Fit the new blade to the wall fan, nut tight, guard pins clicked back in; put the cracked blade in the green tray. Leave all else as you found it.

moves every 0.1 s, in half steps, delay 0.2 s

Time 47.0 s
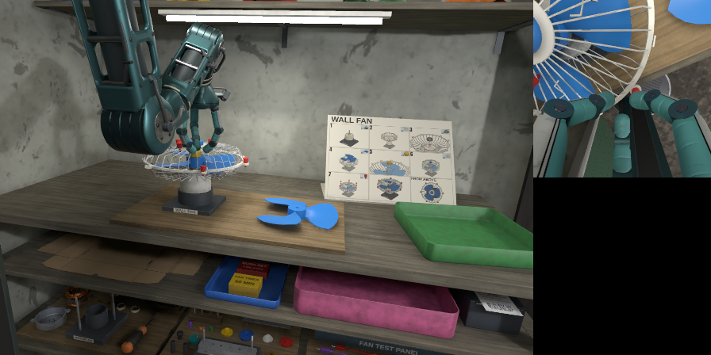C516 R459543454500600502539502408021t500481652i516509652m484509652e450521384

R505540495
R502532500500500500500
R500520500
R498510500
hold
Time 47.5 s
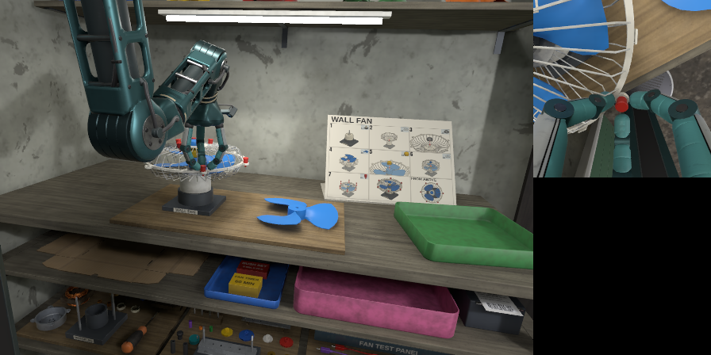C516 R463552450500600500532500405021t500481652i516509652m484509652e449523377

R500500500
hold
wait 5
Rt500505500i496498500m504498500
R498500502
Rt500505500i496498500m504498500
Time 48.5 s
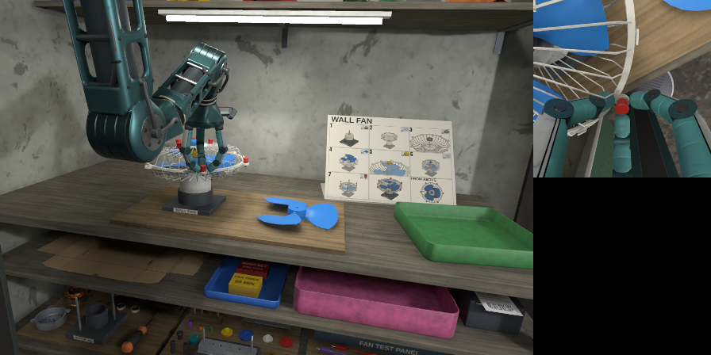C516 R463553450500600500532500405021t500481652i516509652m484509652e448523377

Rt500505500i496498500m504497500
Rt500505500i500500499m504497500
Rt500504498i494497497m505497497
Rt500511494i485491491m515492491
R502500500t500515490i479488487m519489486
R502494500t500514492i481489488m518490488
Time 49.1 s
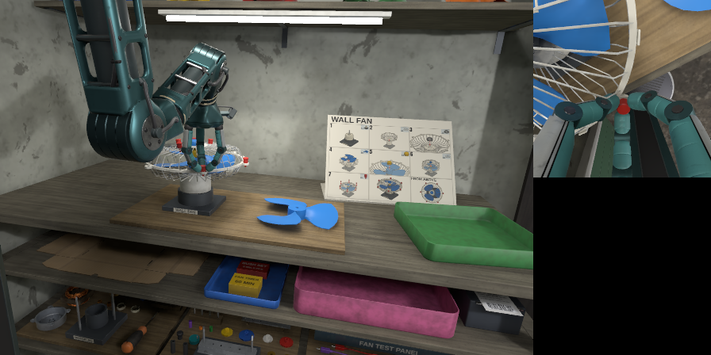C516 R462553451500600500532500405012t500488653i514508653m488507653e448523377

R500486500m518490488
R500476500t500514492i480489487m519489487
R500468500t500516490i478487485m521488485
R500474498t500518489i476486483m524487483
R500490498t500513493i482490489m518490489
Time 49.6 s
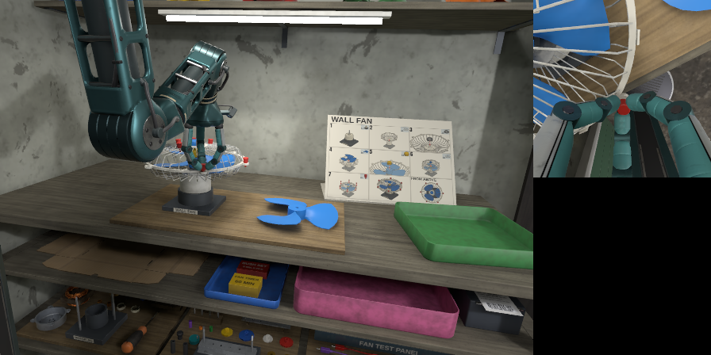C516 R462552451500600500532500405009t500489652i512507652m489506652e449523378

Rm518490489
hold
Rm518490488
R498490502
R497472507
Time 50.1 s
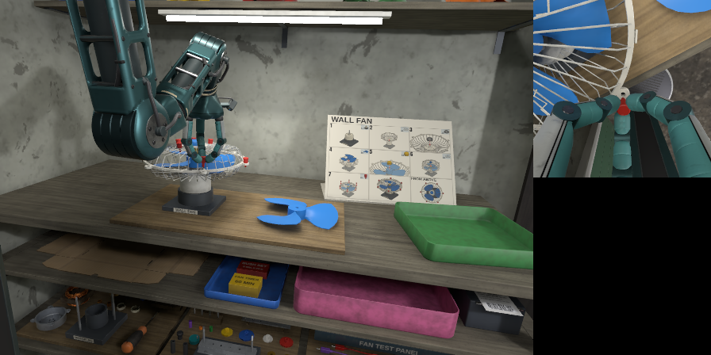C516 R463548451500600500532500405009t500489652i512507652m489506652e449522379

R491468528502500500500
R481480559504500501500
R474494576507500503500
R474500578509500502500
R479504563t500515491i479488486m521489486
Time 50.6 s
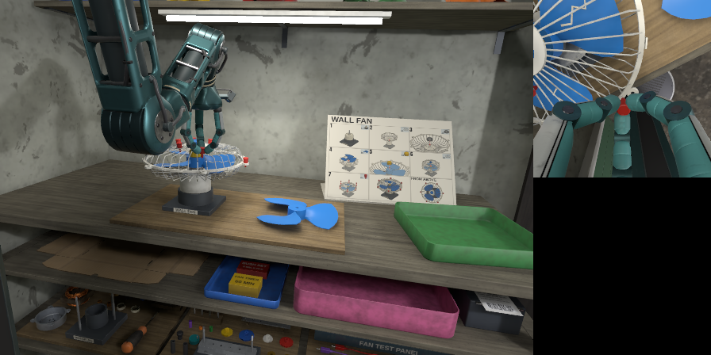C516 R461543455500600501532501405009t500489652i512507652m489506652e450521386

R485504541504500501500t500517490i477487484m523488484
R491504526t500519489i475486482m525487482
R493504518t500513493i481489488m519490488
R496504513t500512493i482490489m518491488
Rm518491488
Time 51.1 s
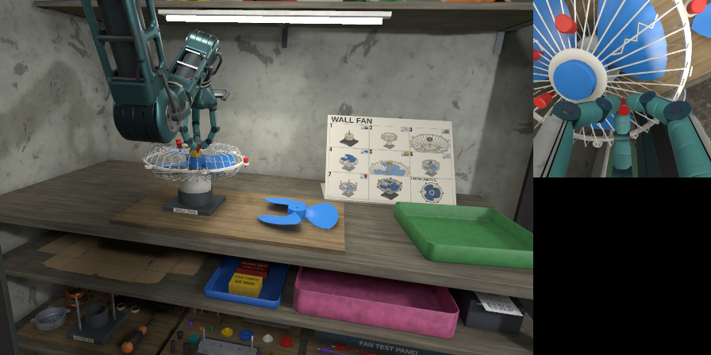C516 R455544471498600506532506405008t500489651i512507652m489506652e450519394

Rm518491488
hold
Rm518491489
Rt500507497i490495495m510495495
Rt500501500i499500500m501500500
Rt500499500i501500500m499500500
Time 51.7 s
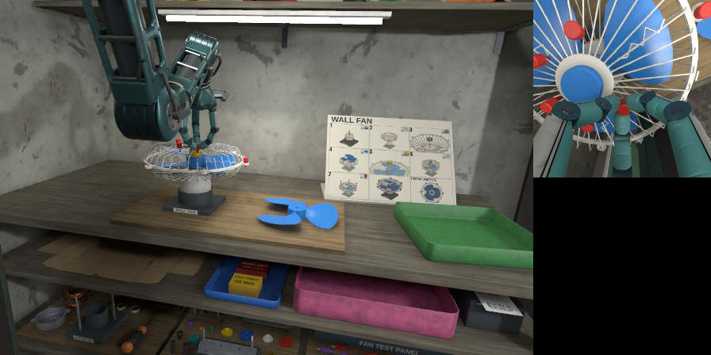C516 R455545473498600506532506405009t500489651i512507652m489506652e450518395

Rt500498500i501501500m499501500
Rt500498499i501501499m499501499
Rt500497499i502501499m498501499
Rt500493500i505503500m495503500
hold
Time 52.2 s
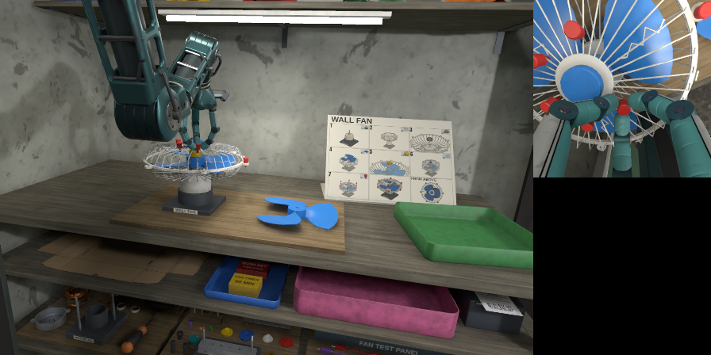C516 R455545473498600506532506405014t500486651i514508652m487508652e450518395

Rt500494502i503502501
Rt500495502
Rt500496502
Rt500496501
Rt500495501
hold
R498502502t500495502
hold
R498498502t500499502i497499500m502499500
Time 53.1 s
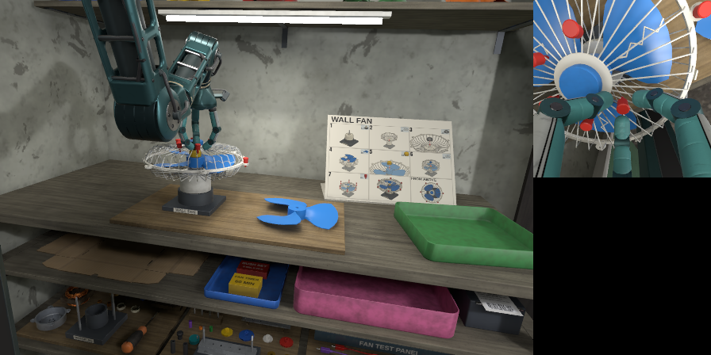C516 R455544473498600506532507405026t500479652i519511653m482510652e450518395

R498482502t500501500i496498499m504498499
R505468503t500509496i487493494m512493494
R528472507t500517492i480488488m520489489
R556486508498500502500i483490490
R583502511494500503500t500494504i508505505m492505505
R598512512494500503500t500490505
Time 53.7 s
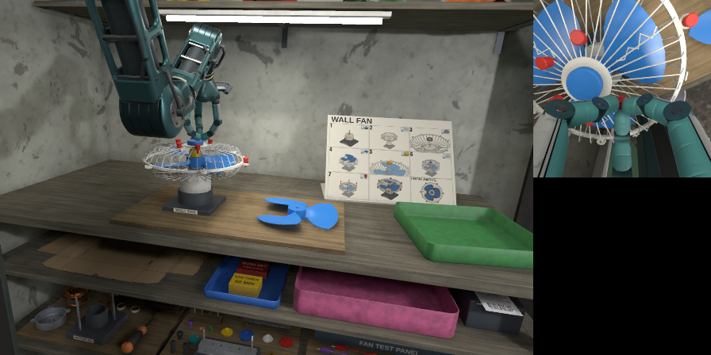C516 R457540474498600506532507405004t500487649i508505648m492505648e452517398

R601516516496500503500
R594520515497500505500i505503502
R573528511
R550536507498500500500
R523540502
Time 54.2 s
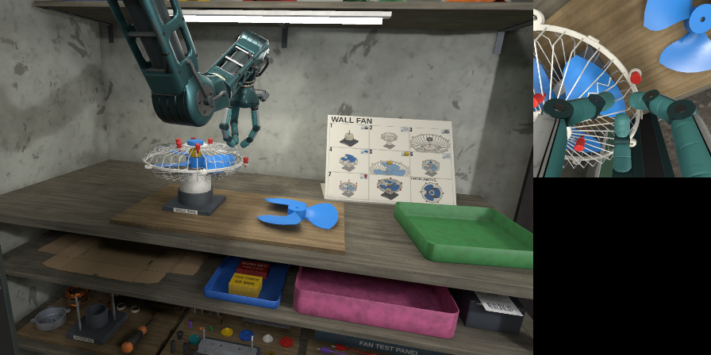C516 R483543477494600502531504405020t500481652i516509653m485509652e463512404

R508538500
R500530500
R500520500
hold
hold
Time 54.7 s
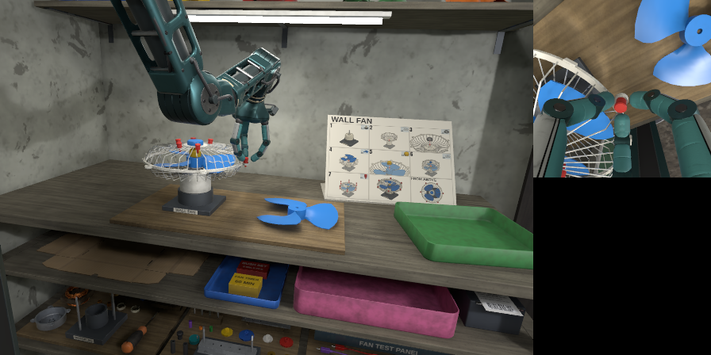C516 R487552478494600501532503405021t500481652i516509653m484509652e466512404

R500500500
hold
Rt500503500i497498500m502499500
Rt500505500i495497500m504497500
Rt500505500
Rt500505500i495497500m505497500
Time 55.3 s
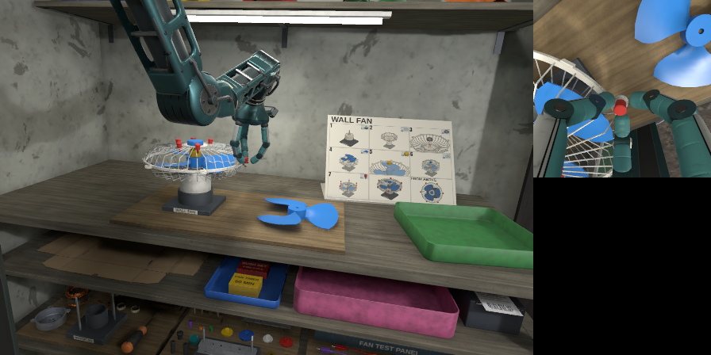C516 R487553478494600501532503405019t500482652i515509653m485509653e465512404

Rt500500499i495497500m500500499
R500500500t500499499i495497499m500500499
Rt500506497i494497496m508496496
Rt500514494i486492491m518490491
R498498500t500518492i481489486m522487487
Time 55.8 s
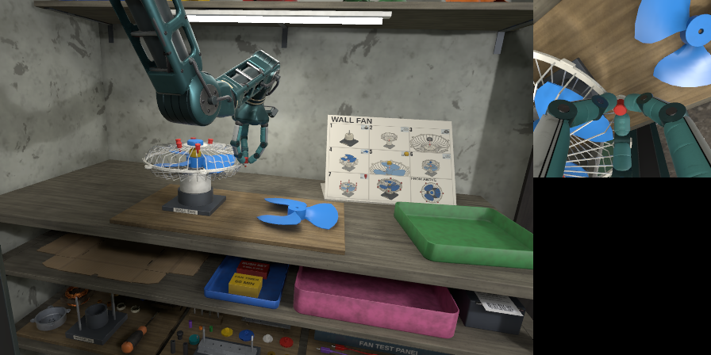C516 R487553478494600501532503405013t500484653i510506654m486508653e465512404

R498490500
R500480500
R500472500t500518491i480488486m523487485
R500468498t500520489i477487483m526485482
R499480496t500521487i476486481m528484479
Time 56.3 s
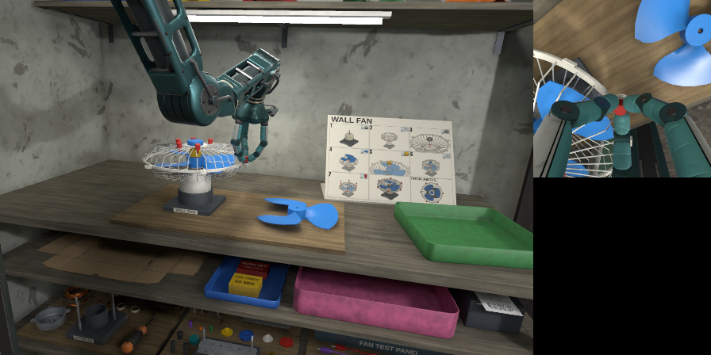C516 R487552478494600501532503405009t500487652i509505652m487507653e465512404

R500496498t500516492i482490488m522488486
Rt500515492i483491489m521488487
hold
hold
hold
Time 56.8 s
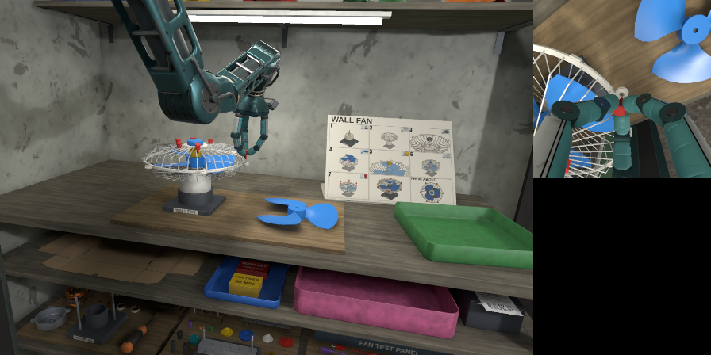C516 R487548478494600501532503405009t500487652i508505652m487507653e466511405

hold
R500500498
hold
hold
Ri484491489m522488486
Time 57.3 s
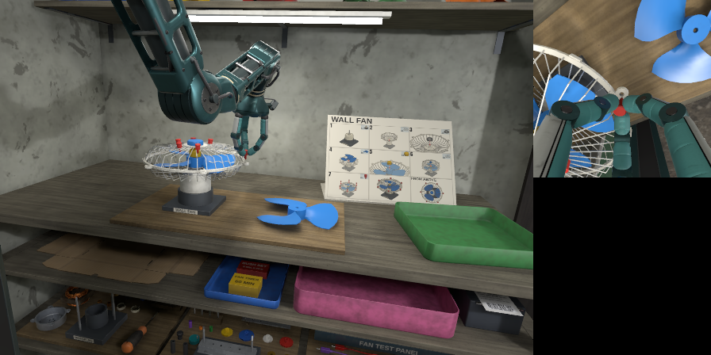C516 R487548477494600501532503405009t500487652i508505652m487507653e466511405

hold
R496490499
R492472501500500502500
R473468507501500506500
R441480513502500512500
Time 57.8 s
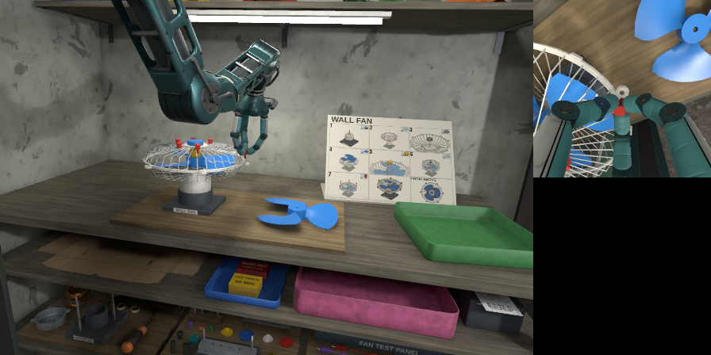C516 R487547477494600501531503405009t500487652i509505652m487507653e466511405

R423494515503500516500t500516491i484492490m522489486
R423500515503500516500i484492490m522489486
R437504512502500512500i484492490m522489486
R457506508i484492490m523489486
R474506505503500504500i484492491m523489486
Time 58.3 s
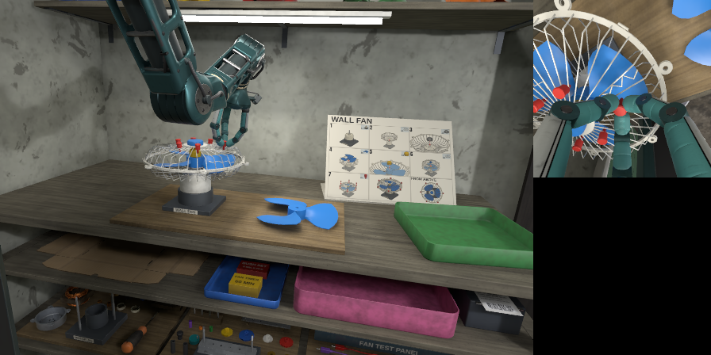C516 R471543481483599503531509405009t500487652i509505652m487507653e462512405

R482506503i484492491m523489486
R488504502i484492490m523489485
R494502501i484492490m523489486
Ri484492490m523489486
Ri484492490m523489486
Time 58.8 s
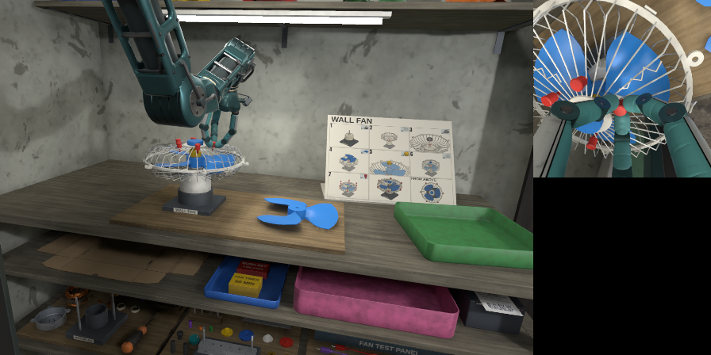C516 R465545482481598505531511405009t500487652i509505652m487507653e459513405

Ri484492490m523489485
Rt500508496i492496496m512494494
Rt500501500i500500501m501500500
Rt500499500i501500500m499500500
Rt500499500i502501500m499501500
Rt500498499i502501499m499501499
Rt500498499i503502499m498501499
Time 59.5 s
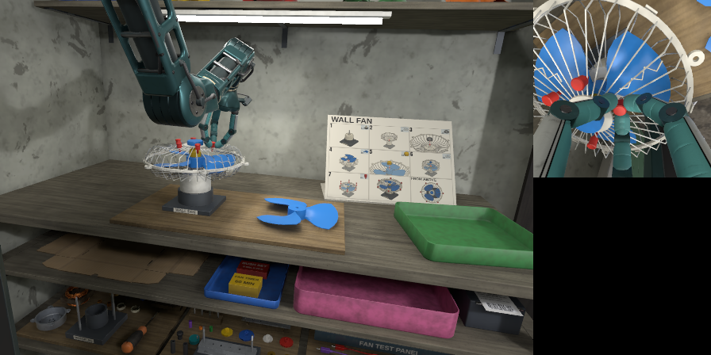C516 R465545482481598505531511405012t500485653i509505653m486508654e459513405

Rt500493499i509505500m495503499
Rt500494500
Rt500497501i506503501m497501500
hold
R498500500
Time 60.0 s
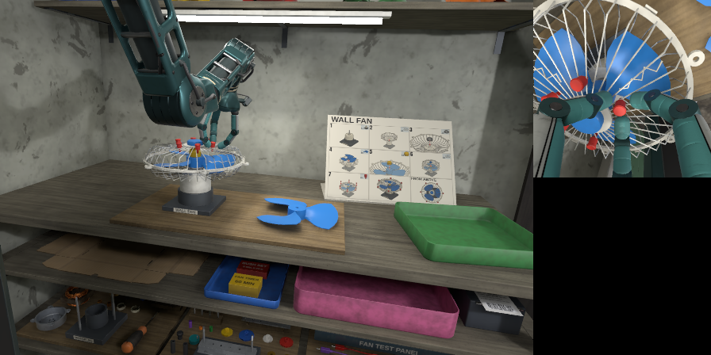C516 R465545482481598505531510405024t500479652i516509652m482510652e459513405

hold
hold
hold
R498500500
hold
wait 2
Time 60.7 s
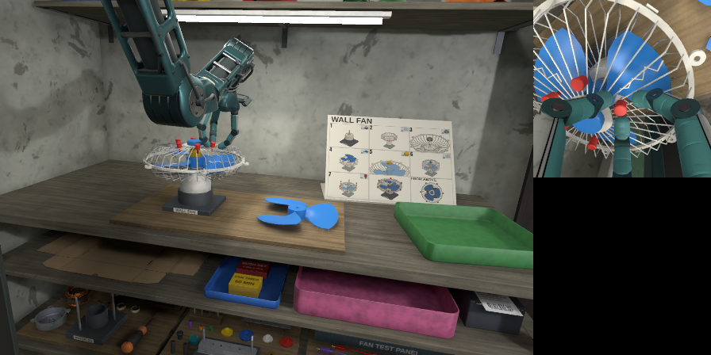C516 R464545482481598505531511405026t500479653i519511653m481511652e459513405

R500480498
R498462498500498498500
R490464502499488496500
R480480504499478492500
R475490507500472490500
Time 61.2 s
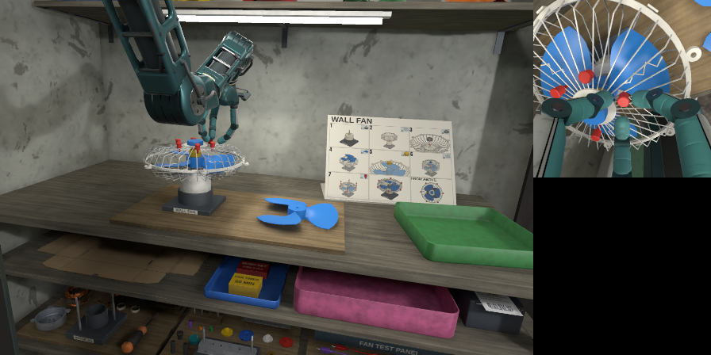C516 R464540482482598504532510406026t500479653i519511653m481511652e459512406

R471496508500468488500
R469498508500466488500
R469498506500466488500
R470498504502466487500
R472498505502470489500
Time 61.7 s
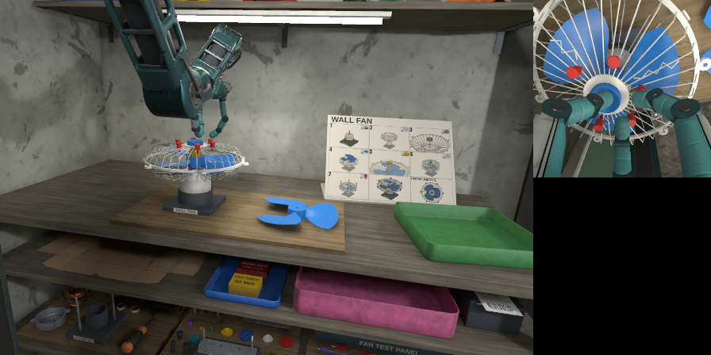C516 R457538484491600500557505418026t500479653i519511653m481511652e457510411

R478500504500476492500
R484500503499482494500
R492500501499490496500
R496500501
hold
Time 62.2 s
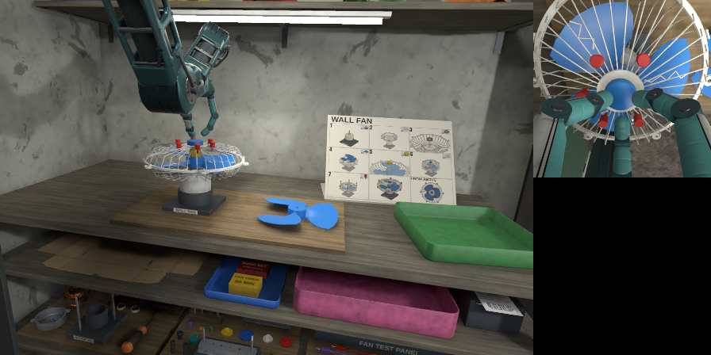C516 R451538485500600500574500433026t500479653i519511653m481511652e454508414

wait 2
Rt500497501i503502501m498501501
Rt500482505i516509505m485509505
Rt500462505i535520505m465520505
Rt500448500i547527500m453527500
Rt500456495i541523495m459524495
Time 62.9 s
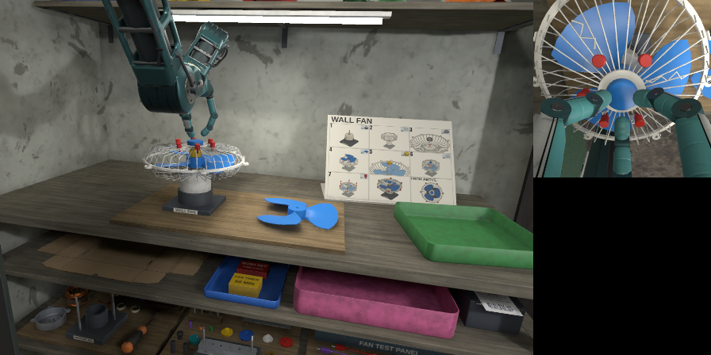C516 R451538485500600500575500433035t500474655i522513654m478513654e453508414

Rt500471494
Rt500486496
hold
hold
Rt500505500i499500499m501499499
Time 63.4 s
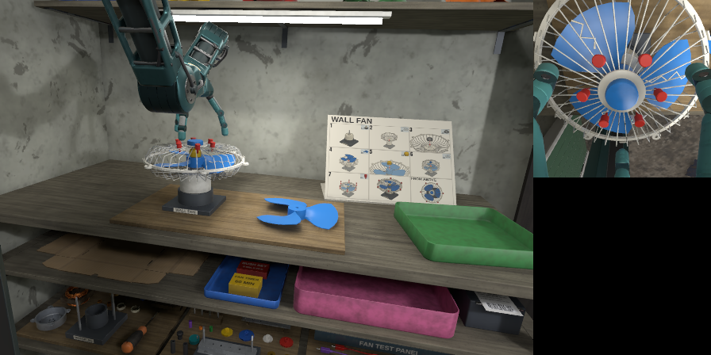C516 R451538485500600500575500433148t500416653i572541653m428542653e453508414

Rt500513504i490494503m511494503
Rt500520506i486492504m514492504
Rt500520505i486492504m514492504
Rt500521504i486492503m514492503
Rt500521502i486492502m514492502
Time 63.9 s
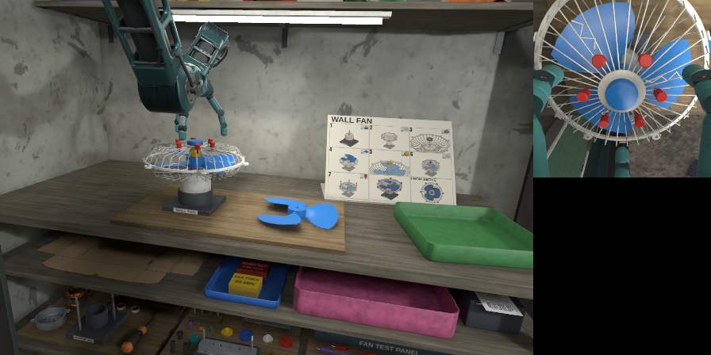C516 R451538485500600500575500433133t500426656i565538655m435538654e453508414

Rt500518501i486492501m514492501
Rt500513500i486492501m514492501
Rt500508499i486492500m514492500
Rt500507498i486492499m514492499
Rt500507497i488493498m512493498
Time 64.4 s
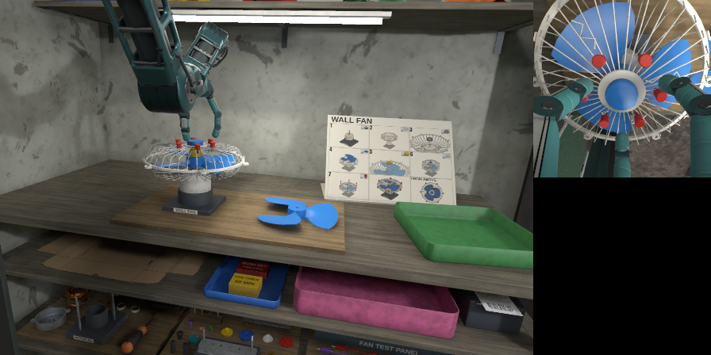C516 R451538485500600500575500433082t500456659i545526658m455526658e453508414

Rt500507497i491495498m509495498
Rt500498494i503502493m497502493
R500504500t500498487i501500485m499501485
R500508500t500502483i499499481m501499481
R500510500t500505490i501501498m499501498
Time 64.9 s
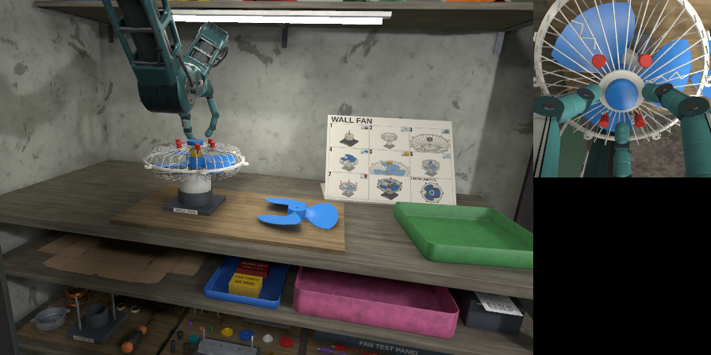C516 R451538485500600500575500433052t500465655i529517655m471517655e453508414

R500510500t500506497i494497498m506497498
R500510500t500498501i499499496m501499496
R500510500t500497499i499499494m501499494
R500508500t500498496i501501495m499501495
R500508500t500503497i499499499m501499499
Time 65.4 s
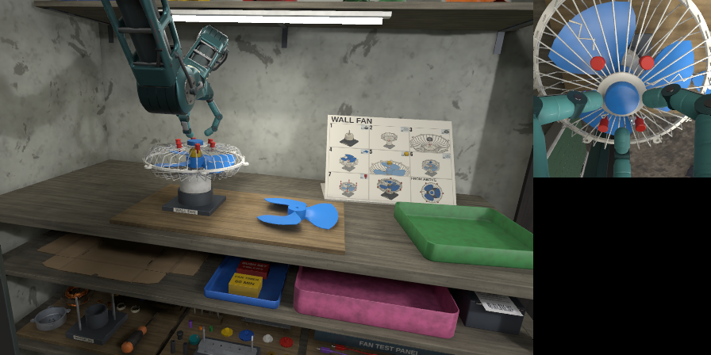C516 R451540485500600500575500433045t500469642i527515642m473515642e453509413

R500510500t500509496i490494495m510494495
R500512500t500501498i500500499m499500499
R500518500t500498500
R500524500t500496500
R500524500
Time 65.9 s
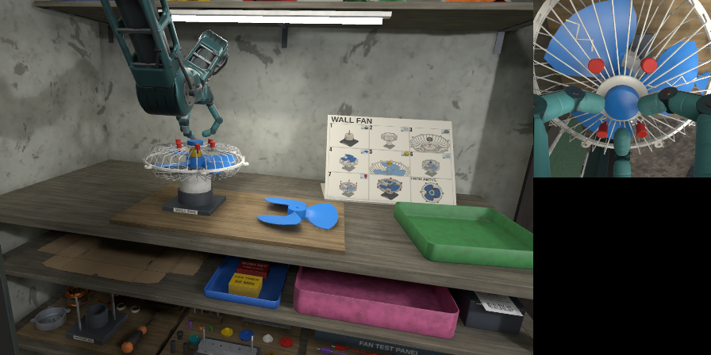C516 R451543485500600500575500433037t500472637i522513635m478513635e453509413

R500516500
R500508500
hold
hold
hold
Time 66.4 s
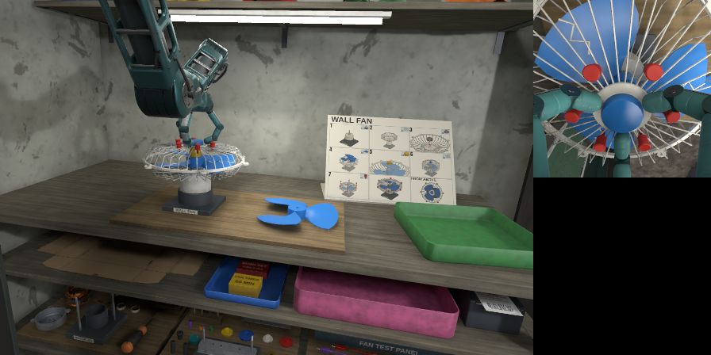C516 R451548485500600500575500433047t500468637i527516636m472516636e453510411

Rt500504499i496498500m504498500
hold
Rt500504500i496498500m504498500
Rt500505500i499500500m501499500
Rt500503499i496498498m504498498
Rt500507496i489494494m510494494
Rt500511493i483490489m517491490
Rt500512493i483490489m517490489
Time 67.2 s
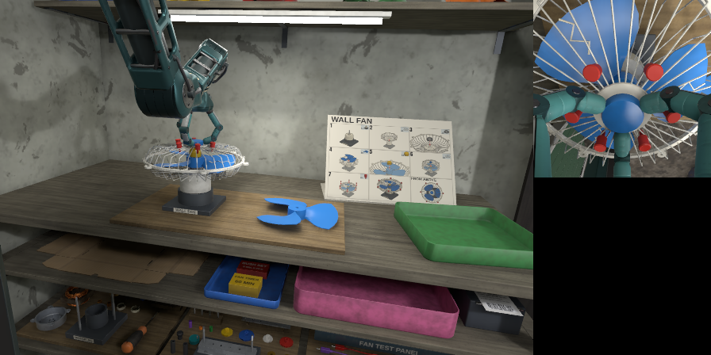C516 R451548485500600500575500433039t500473636i524514636m475514636e453510411

R500500498
Rm516491490
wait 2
R500488500
R498478500
R492466501
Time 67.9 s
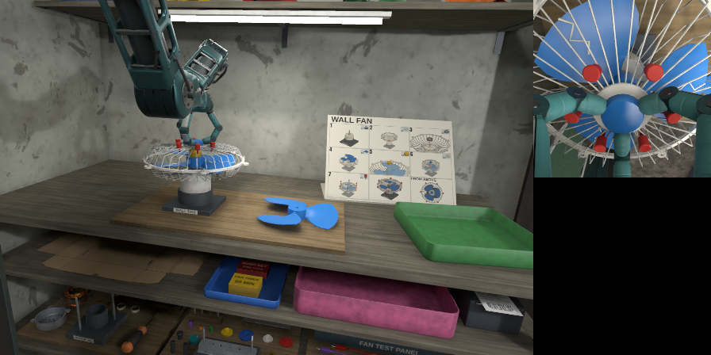C516 R451548485500600500575500433038t500473636i524514636m476514636e453510411

R478462502
R454464507500502500500
R430472509
R415476512
R410480511500502500500
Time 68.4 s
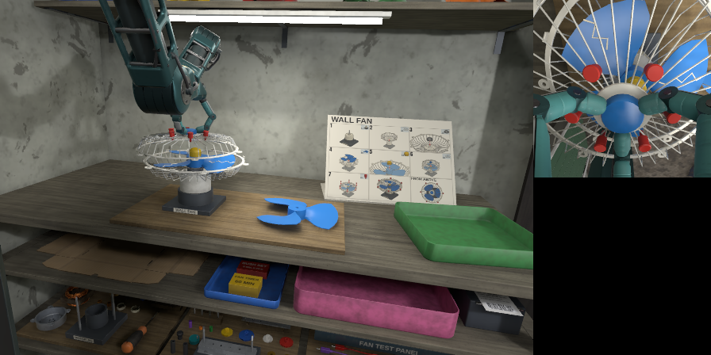C516 R444540486500600500574500433038t500473636i523514636m476514636e451509413

R407484512
R405490512
R401494513
R397498513
R395500514
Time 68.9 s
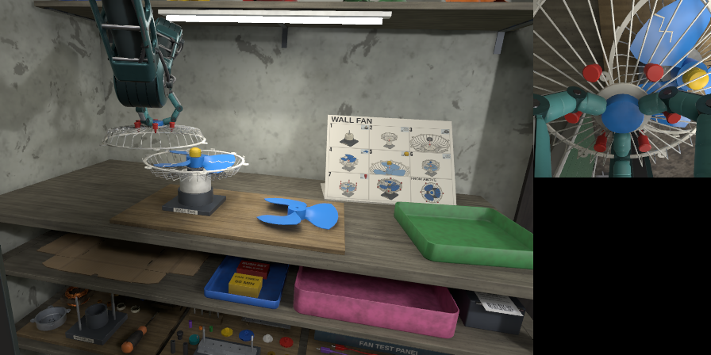C516 R420536489500600500573500432038t500473636i523514636m476514636e440506417

R397506513
R397510513
R399514513
R401514513
R405514512
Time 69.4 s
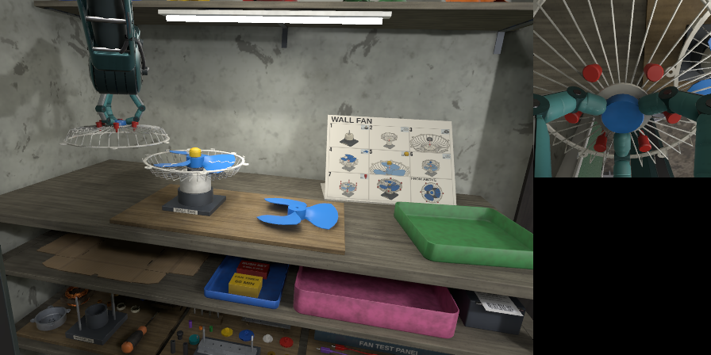C516 R392538493500600499573499432038t500473636i523514636m476514636e427501421

R416512510
R434510508
R456504506
R476502503
R492500501
